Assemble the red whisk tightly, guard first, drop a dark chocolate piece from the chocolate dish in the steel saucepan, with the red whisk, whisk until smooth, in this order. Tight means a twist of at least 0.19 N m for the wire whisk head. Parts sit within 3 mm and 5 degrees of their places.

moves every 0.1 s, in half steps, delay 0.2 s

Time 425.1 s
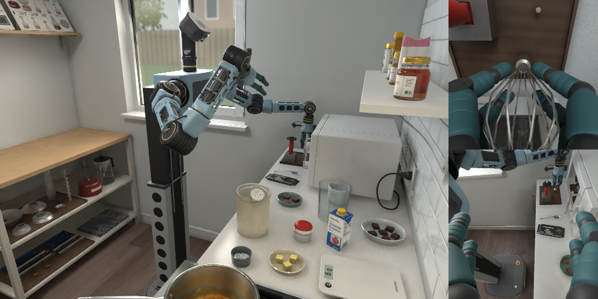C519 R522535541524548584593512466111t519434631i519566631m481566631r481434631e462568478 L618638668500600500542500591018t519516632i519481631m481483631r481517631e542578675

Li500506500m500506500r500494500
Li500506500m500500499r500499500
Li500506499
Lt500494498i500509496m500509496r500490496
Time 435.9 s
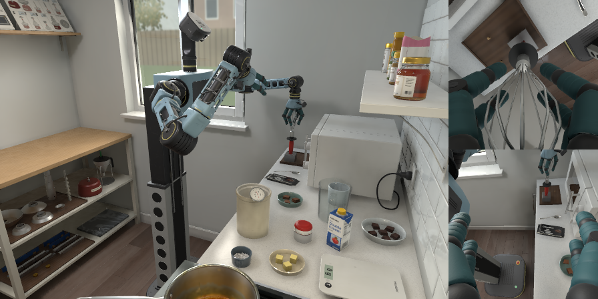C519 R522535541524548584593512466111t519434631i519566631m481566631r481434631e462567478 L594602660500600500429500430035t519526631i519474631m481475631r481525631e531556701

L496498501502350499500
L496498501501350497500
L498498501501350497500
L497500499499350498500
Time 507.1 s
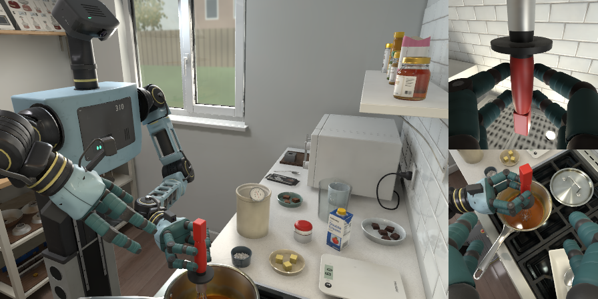C519 R458568361556574537555500417099t519442631i519558631m481558631r481442631e363568347 L490600376567500426574500567018t518516630i519481630m481482631r481516631e458605494

L539498584
L492496596
L442498571
L411496530e470518517
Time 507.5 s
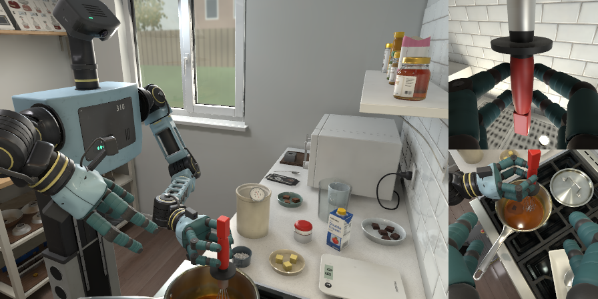C519 R458568361556574537555500417099t519442631i519558631m481558631r481442631e363568347 L496600385567500425575500567018t518516630i519481630m481482631r481516631e462605503

L413498473e464508464
L438498430
L491498412
L540496419
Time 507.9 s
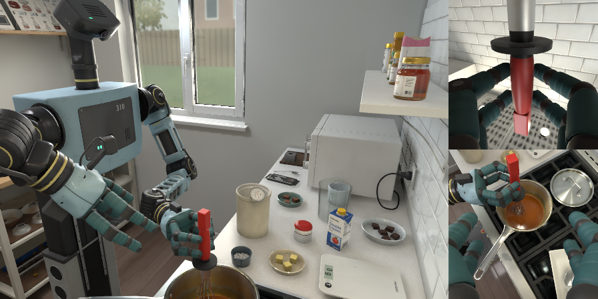C519 R458568361556574537555500417099t519442631i519558631m481558631r481442631e363568347 L484600383567500426574500567018t518516630i519481630m481482631r481516631e458607502

L578496463
L593496513
L571498567
L529496598
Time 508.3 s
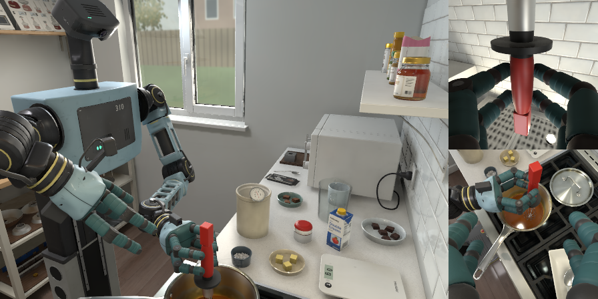C519 R458568361556574537555500417099t519442631i519558631m481558631r481442631e363568347 L493600376567500426574500567018t518516630i519481630m481482631r481516631e460604494

L471496594e500518582
L425498566e478520554
L404498509e463516498
L411498454e459508446
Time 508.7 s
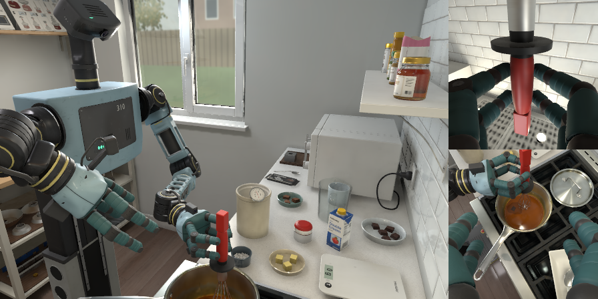C519 R458568362556574537555500417099t519442631i519558631m481558631r481442631e363568347 L493600389567500425575500567018t518516630i519481630m481482631r481516631e461606507

L452496415
L505498403
L558498429
L592498473
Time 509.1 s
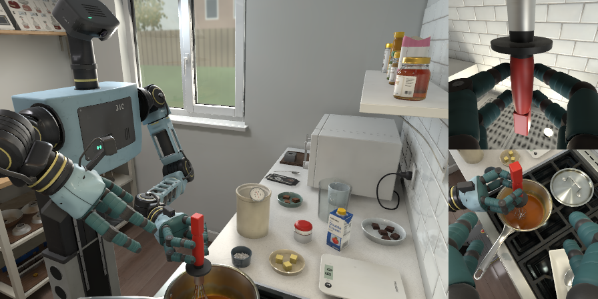C519 R458568361556574537555500417099t519442631i519558631m481558631r481442631e363568347 L484600380567500426574500567018t518516630i519481630m481482631r481516631e456606497

L592496534
L568496582
L514496603
L466496600e499518589
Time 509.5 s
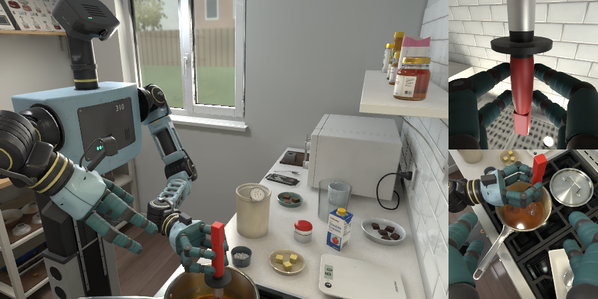C519 R458568361556574537555500417099t519442631i519558631m481558631r481442631e363568347 L498600382567500425575500567018t518516630i519481630m481482631r481516631e462604498

L454496570e491514560
L465498539e492508532
Le496504512
hold
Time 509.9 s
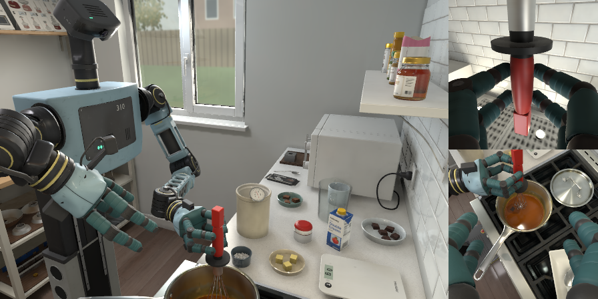C519 R458568361556574537555500417099t519442631i519558631m481558631r481442631e363569347 L492600392567500425575500567018t518516630i519481630m481482631r481516631e461607509

hold
hold
L459496491t501471484i500542471m500543469
L425496473
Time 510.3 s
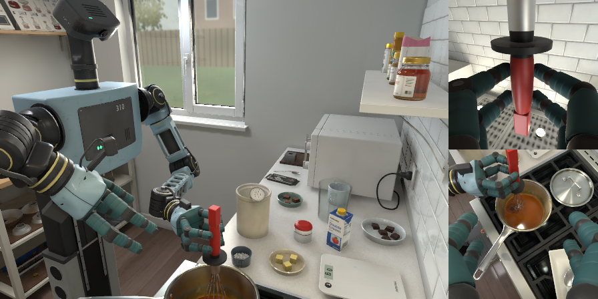C519 R458568361556574537555500417099t519442631i519558631m481558631r481442631e363568347 L492600392567500426574500567018t518516630i519481630m481482631r481516631e461607510

L421496436
L448498408
L505496401
L554498416
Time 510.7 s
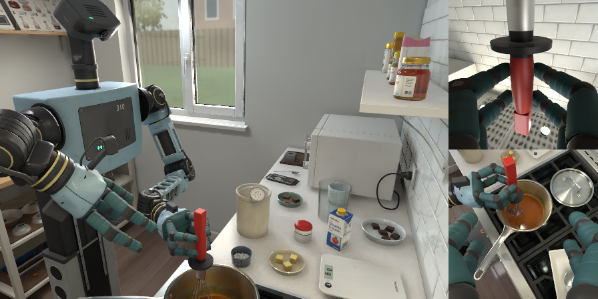C519 R458568361556574537555500417099t519442631i519558631m481558631r481442631e363568347 L483600385567500426574500567018t519516630i519481630m481482631r481516631e456608501

L593498462
L606498513
L582496567e548498562
L545496603498500501500e536508593
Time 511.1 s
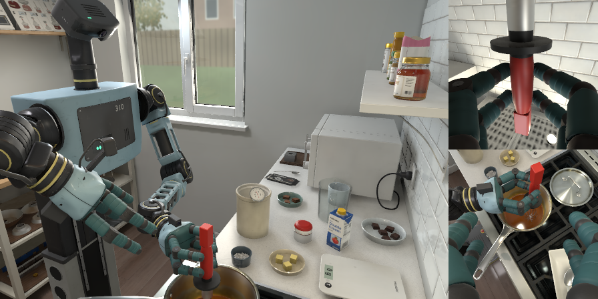C519 R458568361556574537555500417099t519442631i519558631m481558631r481442631e363568347 L493600375567500426574500567018t519516630i519481630m481482631r481516631e459604493

L488496608
L438498591
L403498545
L392498494
